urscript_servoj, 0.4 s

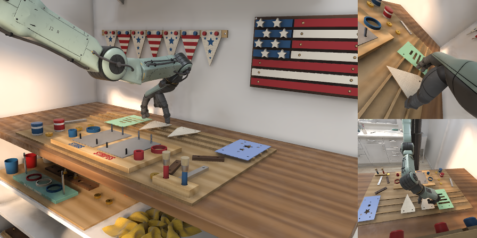R joints -22 55 38 39 -89 -93, 677 385 56, 8 6 -99, -41 91 3, 104, tips 19 -5 148, 31 118 150, 8 118 150, -13 48 80. Torso joints 587. Base. Camera 159 -825 380, 45 86 -24, 89 -45 2
servoj([-0.3900, 0.9649, 0.6611, 0.6743, -1.5523, -1.6227])
rq_move(25)
set_thumb([0.019, -0.005, 0.148])
set_index([0.031, 0.118, 0.150])
set_middle([0.008, 0.118, 0.150])
set_ring([-0.013, 0.048, 0.080])
set_torso([0.587])
set_base([0.000, 0.000, 0.0000])

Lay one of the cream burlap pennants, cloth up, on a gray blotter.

servoj([-0.3924, 0.9831, 0.5608, 0.6683, -1.4941, -1.6660])
rq_move(24)
set_middle([0.008, 0.118, 0.149])
